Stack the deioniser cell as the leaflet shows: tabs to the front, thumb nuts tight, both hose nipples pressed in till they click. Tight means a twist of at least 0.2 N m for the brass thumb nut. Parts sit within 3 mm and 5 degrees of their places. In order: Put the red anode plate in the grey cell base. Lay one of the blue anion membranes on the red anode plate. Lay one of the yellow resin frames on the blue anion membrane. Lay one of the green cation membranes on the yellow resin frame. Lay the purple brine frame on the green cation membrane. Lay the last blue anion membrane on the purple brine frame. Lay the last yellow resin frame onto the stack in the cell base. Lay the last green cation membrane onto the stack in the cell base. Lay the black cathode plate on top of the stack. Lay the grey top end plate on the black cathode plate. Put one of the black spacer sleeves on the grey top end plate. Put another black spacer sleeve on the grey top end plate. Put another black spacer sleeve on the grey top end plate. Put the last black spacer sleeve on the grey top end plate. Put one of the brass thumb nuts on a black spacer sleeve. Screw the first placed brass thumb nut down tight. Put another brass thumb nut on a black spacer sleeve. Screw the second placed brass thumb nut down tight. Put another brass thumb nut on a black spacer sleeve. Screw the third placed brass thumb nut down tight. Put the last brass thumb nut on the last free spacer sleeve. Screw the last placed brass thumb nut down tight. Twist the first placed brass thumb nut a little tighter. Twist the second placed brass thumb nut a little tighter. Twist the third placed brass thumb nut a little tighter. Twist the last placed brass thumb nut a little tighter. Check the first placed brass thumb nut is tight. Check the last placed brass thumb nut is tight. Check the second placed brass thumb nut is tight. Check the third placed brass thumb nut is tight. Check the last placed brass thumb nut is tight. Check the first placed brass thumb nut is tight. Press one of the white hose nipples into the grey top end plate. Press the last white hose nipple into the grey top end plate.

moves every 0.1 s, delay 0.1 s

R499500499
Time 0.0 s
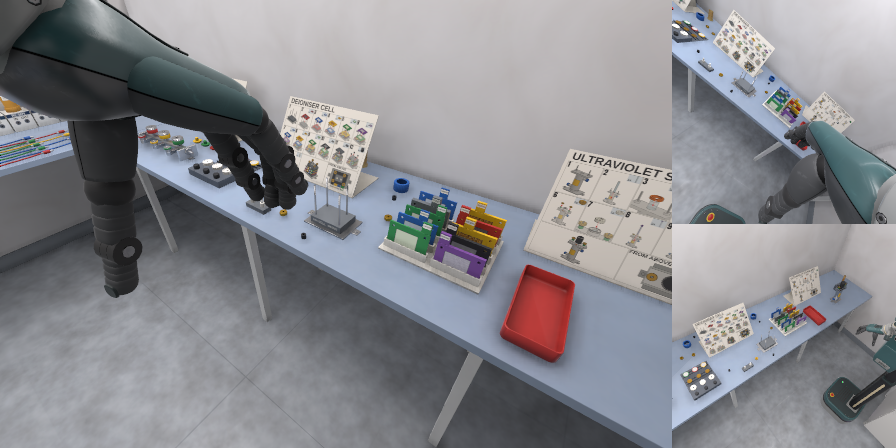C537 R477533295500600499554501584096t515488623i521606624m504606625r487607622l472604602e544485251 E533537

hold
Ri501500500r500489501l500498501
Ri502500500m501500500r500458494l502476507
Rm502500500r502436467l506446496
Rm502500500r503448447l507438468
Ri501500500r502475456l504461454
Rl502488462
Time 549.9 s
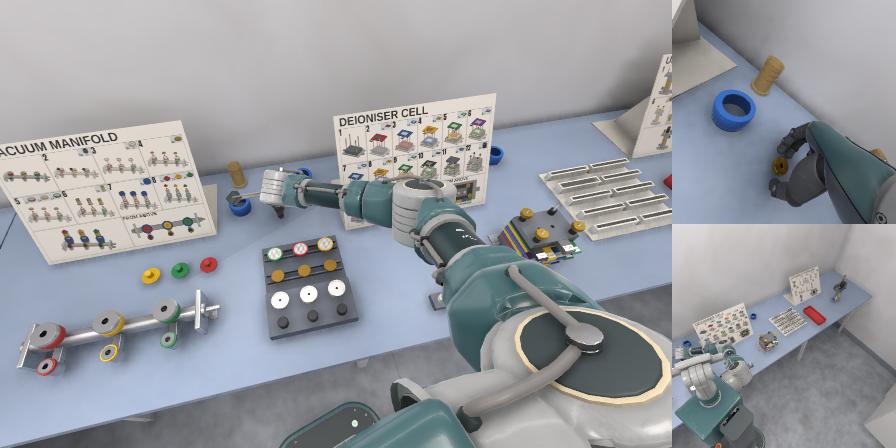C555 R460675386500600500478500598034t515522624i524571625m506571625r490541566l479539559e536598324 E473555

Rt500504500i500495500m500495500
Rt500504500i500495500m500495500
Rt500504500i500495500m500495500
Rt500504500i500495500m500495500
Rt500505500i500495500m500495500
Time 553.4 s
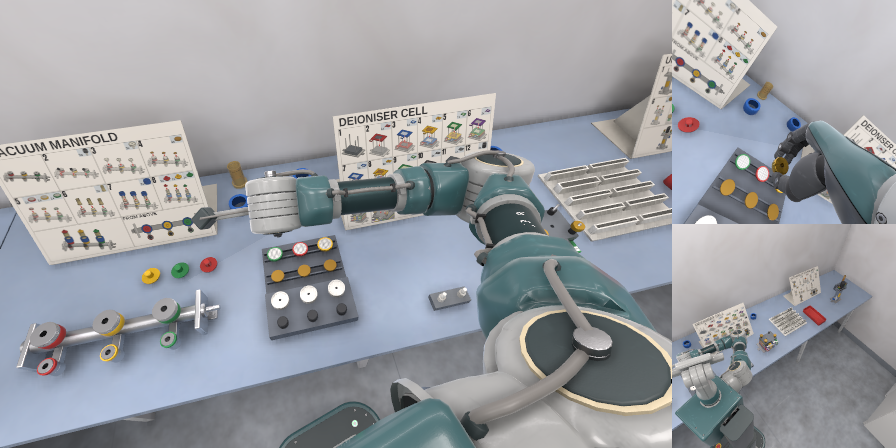C555 R471630337500600501478499598017t515530624i524561625m506562625r490543556l478542551e559588327 E473555

R504500480e501501499
R502500486e501499500
R501499491
R500500494
hold
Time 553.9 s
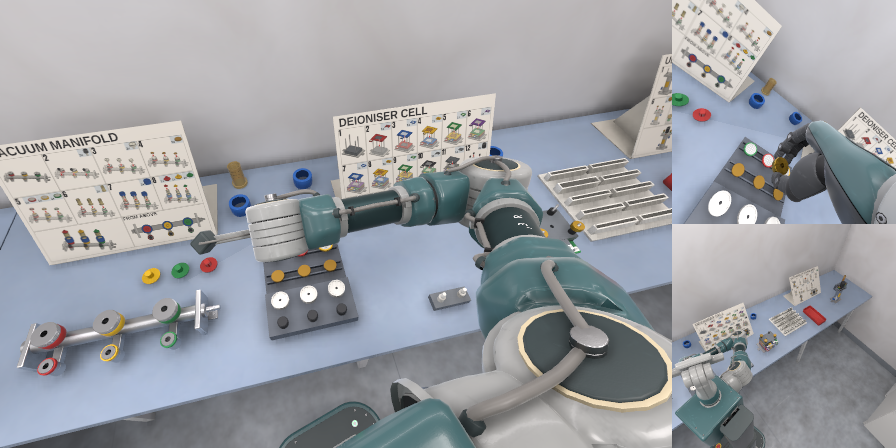C555 R473631330500600500478500598017t515530624i524561625m506562625r490543556l478542551e559589326 E473555

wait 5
R499499499
hold
hold
R499500498
hold
B498497497
B491489488
B480478475
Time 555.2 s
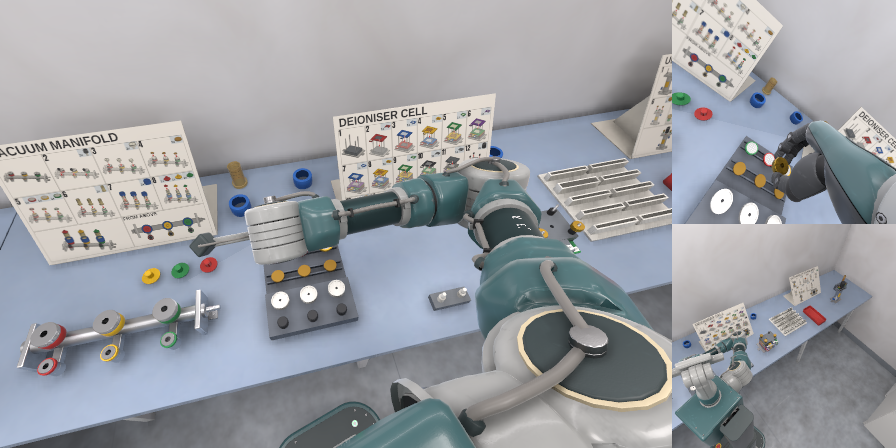C555 R473631329500600500478500598017t515530624i524561625m506562625r490543556l478542551e561589326 E473555

B470467463
B462458454
B458454449
B457454449
B461459453
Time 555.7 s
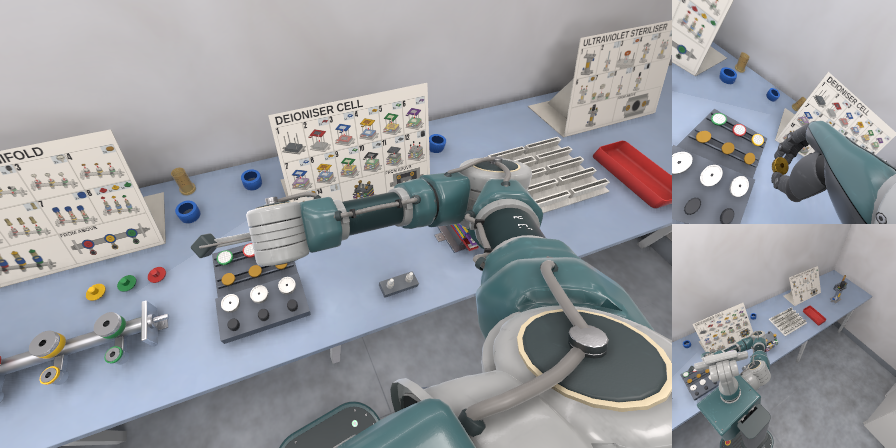C555 R473631329500600500478500598017t515530624i524561625m506562625r490543556l478542551e564589324 E473555

B469466461
B478476472
B489488486
R497500500
hold
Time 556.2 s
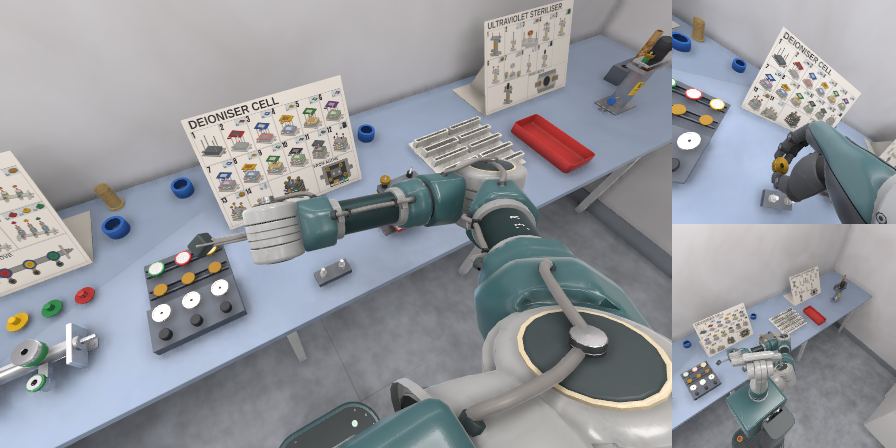C555 R471631329500600500478500598017t515530624i524561625m506562625r490543556l478542551e555589327 E473555

hold
Rt502518494i498490496
hold
hold
hold
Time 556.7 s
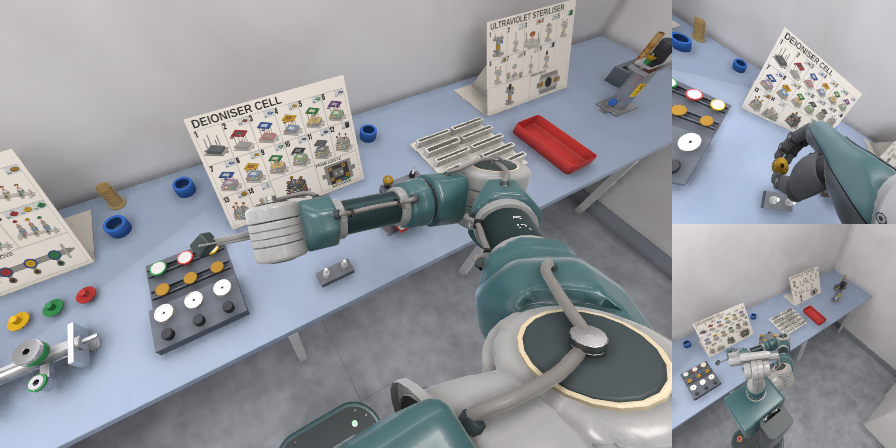C555 R473631329500600500478500598017t515529624i524560625m506562625r490543556l478542551e559589326 E473555

hold
R508499506
R519498515
R531498524
R536498528
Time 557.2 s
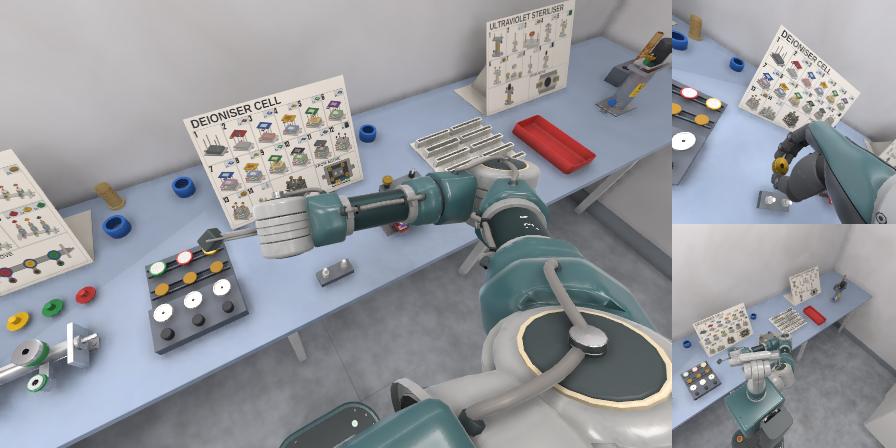C555 R478631333500600500478500598017t515529624i524560625m506561625r490543556l478542551e567586325 E473555

R540498532
R542497534e545473484
R543498535e542472482
R543497535
R543497535500501500500
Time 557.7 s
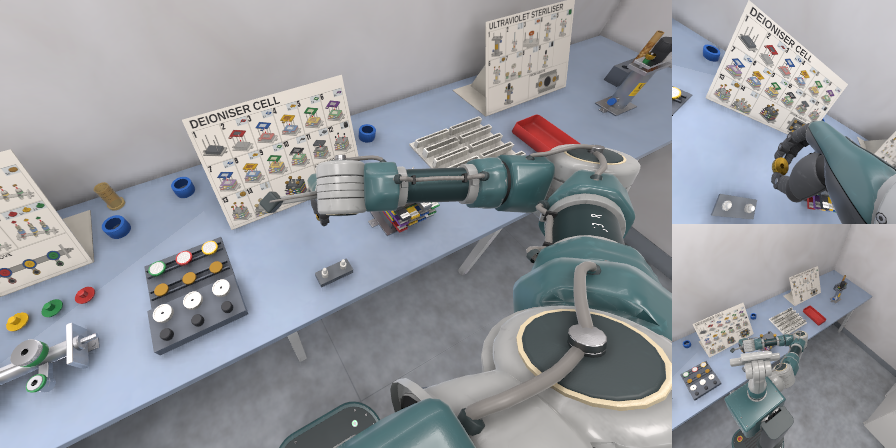C555 R498630350500600500478500598017t515529624i524560625m506561625r490543556l478542551e588574317 E473555

R543497534
R542498534
R542498534
R543497534
R543497534
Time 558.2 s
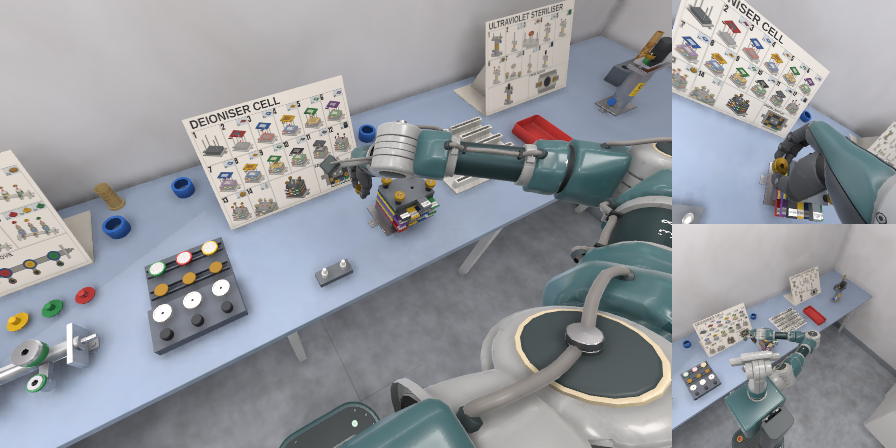C555 R519630368500600499479501598017t515529624i524560625m506561625r490543556l478542551e599565308 E473555

R543497534
R542498534
R541497534501501500500t503519494m500491497
R540498532
R535501527
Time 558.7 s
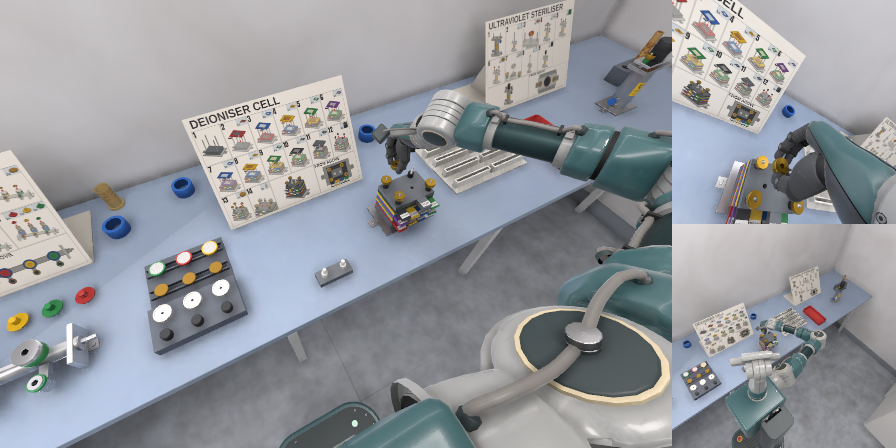C555 R540629386500600500479500598017t515529624i524560625m506562625r490543556l478542551e603562304 E473555

R528506522
R518510514
R510512508
R504512502
R501511499
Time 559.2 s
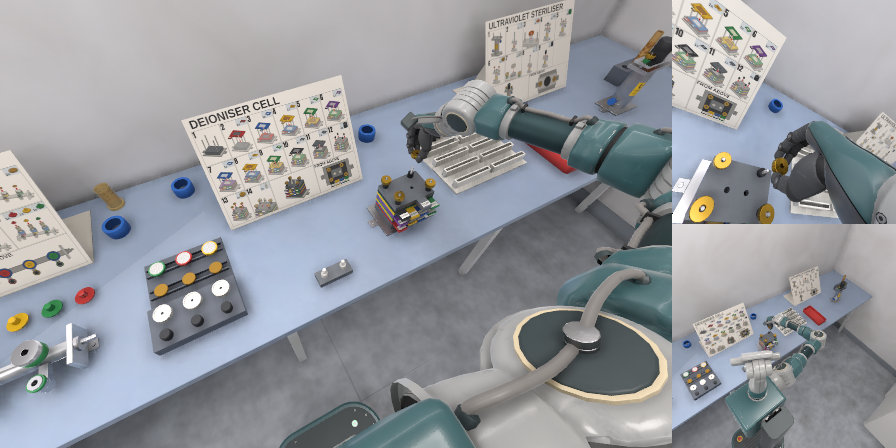C555 R551633395500600500479500598017t515529624i524560625m506562626r490543556l478542551e602563305 E473555

R499509498
R499508498
R499506499
R499504498
R499502498
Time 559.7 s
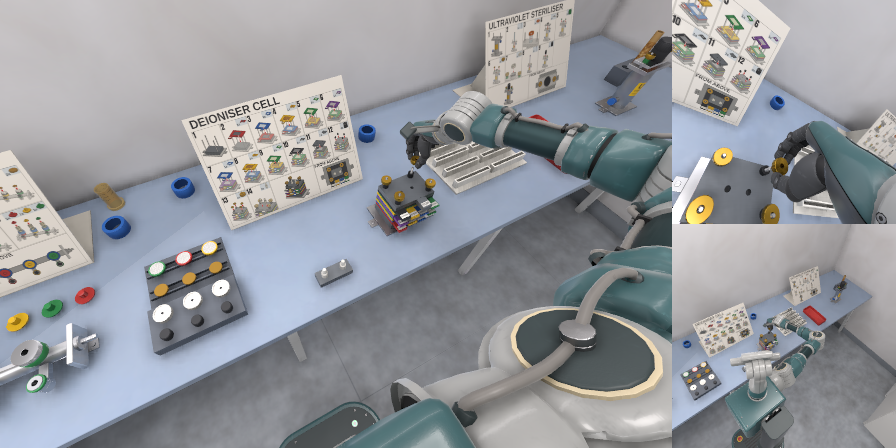C555 R551638395500600500480500598017t515529624i524560625m506562626r490543556l478542551e601564306 E473555

hold
hold
R500499499
hold
hold
hold
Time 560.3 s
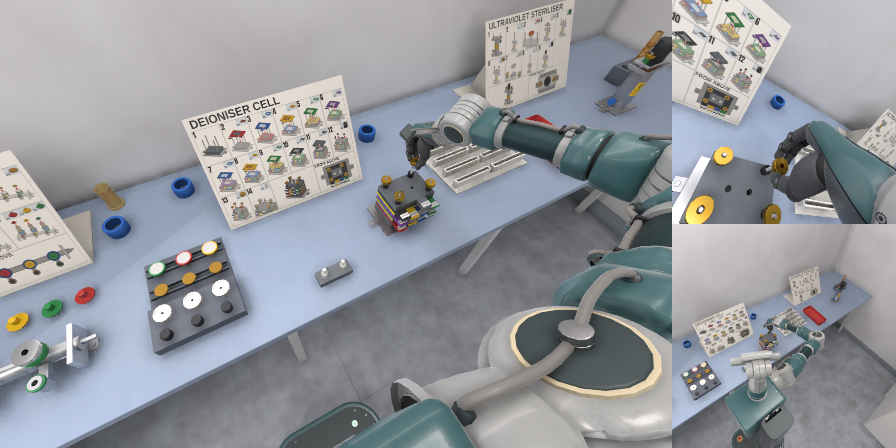C555 R551638395500600500480500598017t515529624i524560625m506562626r490543556l478542551e601565306 E473555

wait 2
R499500498500500499500
R498502499e497500504
R497504499e497500504
R498504499
R499504498
R499505498m499490495
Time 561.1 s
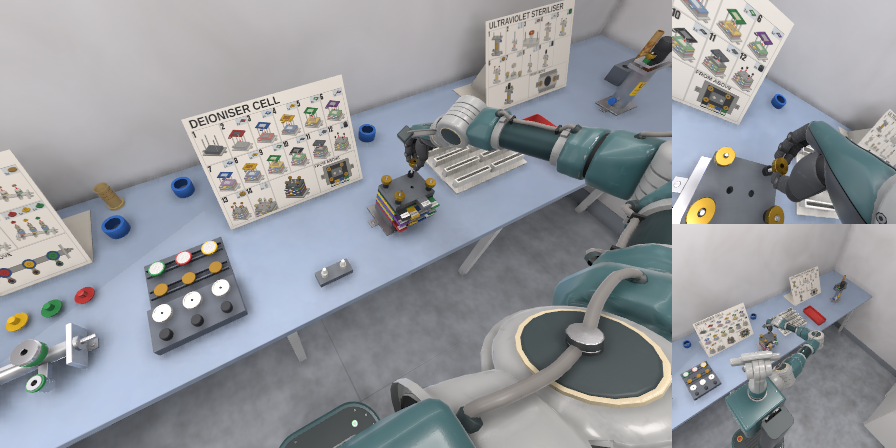C555 R550640395500600500480500598017t515529624i524560625m506562626r490543556l478542551e601564307 E473555

R499505498
R499505499
R499505499
R499505498
R499504498
